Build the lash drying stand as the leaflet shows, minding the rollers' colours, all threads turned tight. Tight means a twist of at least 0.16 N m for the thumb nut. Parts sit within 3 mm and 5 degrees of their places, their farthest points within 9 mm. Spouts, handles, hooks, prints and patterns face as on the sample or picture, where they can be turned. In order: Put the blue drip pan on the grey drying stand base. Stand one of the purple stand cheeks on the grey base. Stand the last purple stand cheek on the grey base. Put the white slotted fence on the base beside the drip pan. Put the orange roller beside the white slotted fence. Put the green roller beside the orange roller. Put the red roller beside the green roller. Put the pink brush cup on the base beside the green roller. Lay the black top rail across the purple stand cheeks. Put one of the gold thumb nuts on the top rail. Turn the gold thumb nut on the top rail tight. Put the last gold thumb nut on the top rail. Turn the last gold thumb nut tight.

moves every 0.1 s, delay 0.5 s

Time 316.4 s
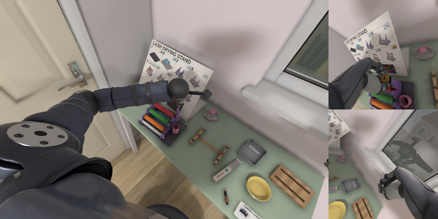C551 R610602282511594532529467590000t517545623i524554625m506550625r490542560l478540554e620555168 L513633365498600501487501401020t515471624i524435625m506436626r490460566l479461560e431594332 E533551

L500500500499549500500r500500497e478470505
L500500500499546499500m500505498r500499497l500500498e489464511
L499500500498543499500e497468512
L499500501499540500500
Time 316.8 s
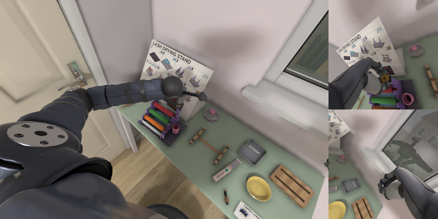C551 R610602282511594532529467590000t517545623i524554625m506550625r490542560l478540554e620555168 L513633365497600500461499408018t516469624i523436625m506436625r490460563l479461557e424590332 E533551

L499500501499538500500r500499498l500499499
L500499500499540500500
L501499500499544500500e527503510
L501500500499547500500r499499499l500499499
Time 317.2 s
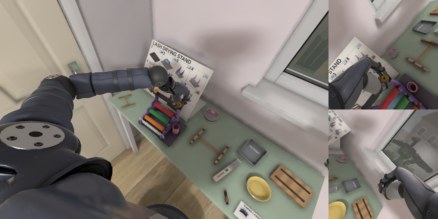C551 R610602282511594532528466590000t517545623i524554625m506550625r490542560l478540554e620555168 L514633365497600501414498450018t516469624i523436625m506436625r490460560l479461554e416578334 E533551

L501500500499550500500
L501500500499553500500
L501500500499555501500
L500499500500553501500e552492507
